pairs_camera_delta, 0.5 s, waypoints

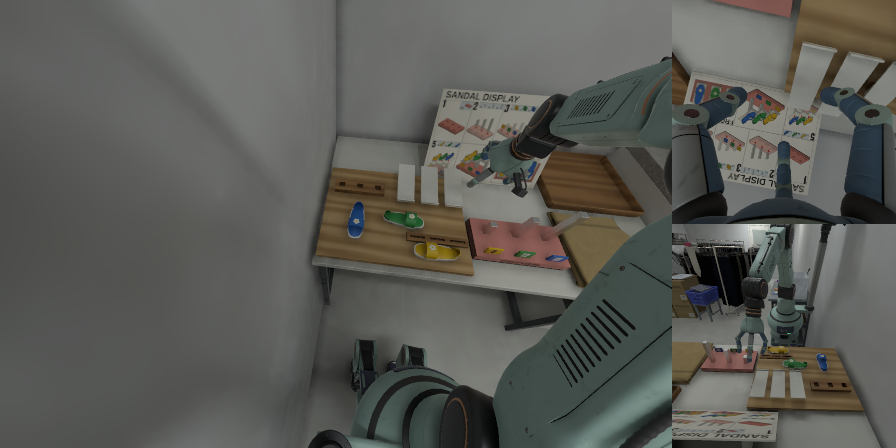R 436 -146 643, 14 14 98, -88 -43 19, 91, tips 0 -54 147, 46 27 147, -46 27 147. Base. Camera 1465, 0 -52 -85

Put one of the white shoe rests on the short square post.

position x=-38 y=-12 z=+79 rotation rx=-12.2 ry=-10.7 rz=-15.6 grip=+1 thumb thumb_x=+0 thumb_y=+0 thumb_z=+0 index index_x=+0 index_y=+0 index_z=+0 middle middle_x=+1 middle_y=+0 middle_z=-1 | base forward=+0 left=+0 turn_left=+0.0
